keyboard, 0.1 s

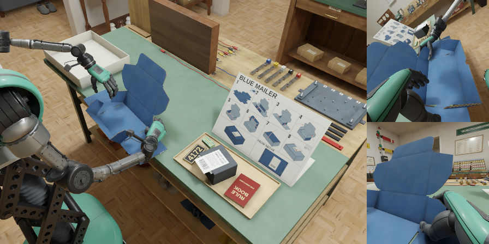R -155 1006 981, -33 60 73, 64 -43 64, 22, tips 17 32 124, 21 69 125, 4 67 125, -12 64 122, -27 66 109. L -376 909 1103, 0 100 -1, -90 1 44, 76, tips 15 -2 124, 21 -92 125, 4 -92 125, -12 -93 121, -27 -94 107. Base. Camera 1847, 0 71 71, 100 0 0

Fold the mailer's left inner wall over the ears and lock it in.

R> z2 L> d12 f12 s8 e4
